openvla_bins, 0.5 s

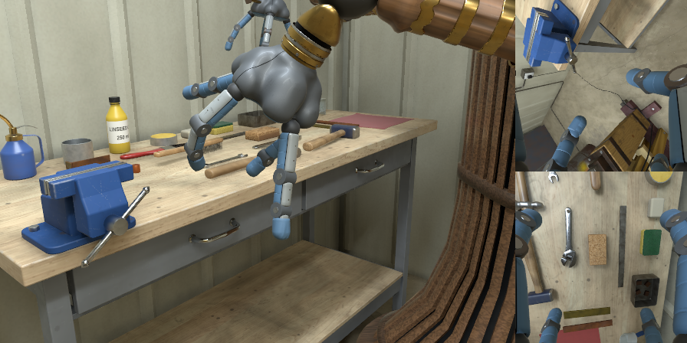R 15 -384 1507, -19 95 23, -4 -24 97, 195, tips 0 -110 179, 109 0 179, 0 109 179, -109 0 179. L -45 -13 661, -54 73 43, 69 9 72, 85, tips 0 59 179, 145 0 158, 0 -46 179, -140 0 163. Camera 334, -3 -96 -28

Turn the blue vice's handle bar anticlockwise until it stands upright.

128 128 128 128 128 128 255 128 128 128 128 128 128 128 128 128 128 128 128 85 143 154 124 173 186 59 128 110 128 128 128 128 128 136 127 128 128 128
